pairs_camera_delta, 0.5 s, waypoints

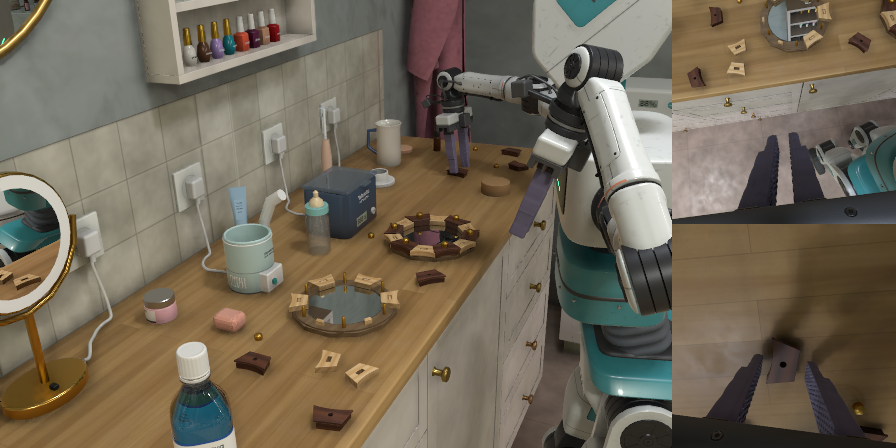R 368 -173 2112, 16 94 30, 65 -33 68, 54. L 287 3 1095, -24 82 52, 48 -37 80, 14. Base. Camera 715, -5 -92 -39

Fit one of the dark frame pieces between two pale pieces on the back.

R: position x=+1 y=+12 z=+5 rotation rx=+0.0 ry=-0.3 rz=-0.1 grip=-7 | L: position x=+0 y=+0 z=+0 | base forward=+0 left=+0 turn_left=+0.0
